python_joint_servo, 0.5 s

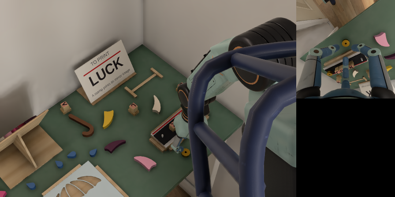R joints 10 21 129 3 21 -43, 357 -69 67, 2 -1 -100, 87 50 1, 36, tips 0 -26 146, 22 13 146, -23 13 146. Torso joints 286. Camera -45 441 1152, 45 -39 -80, -65 -76 1
arm.servo_j([0.179, 0.374, 2.251, 0.051, 0.370, -0.745])
arm.gripper.move(0.036)
arm.move_thumb(0.000, -0.026, 0.146)
arm.move_index(0.022, 0.013, 0.146)
arm.move_middle(-0.023, 0.013, 0.146)
torso.move(0.286)

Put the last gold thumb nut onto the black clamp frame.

arm.servo_j([0.180, 0.406, 2.236, 0.066, 0.374, -0.768])
